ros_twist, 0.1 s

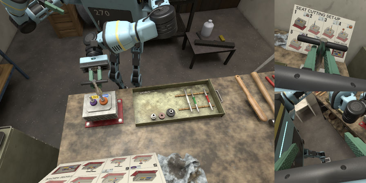R 312 -99 382, -11 82 -55, 99 2 -16, 110. L 625 131 243, 91 37 -18, 37 -93 1, 18. Base. Camera 913 393 720, -51 -17 -84, -24 97 -5

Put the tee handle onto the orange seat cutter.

right_twist: {linear: {x: 0.000, y: 0.000, z: 0.000}, angular: {x: 0.00, y: 0.00, z: 0.00}}
right_gripper: {position: 0.110}
left_twist: {linear: {x: 0.002, y: -0.001, z: -0.030}, angular: {x: 0.00, y: 0.00, z: 0.00}}
left_gripper: {position: 0.000}
cmd_vel: {linear: {x: 0.000, y: 0.000}, angular: {z: 0.00}}
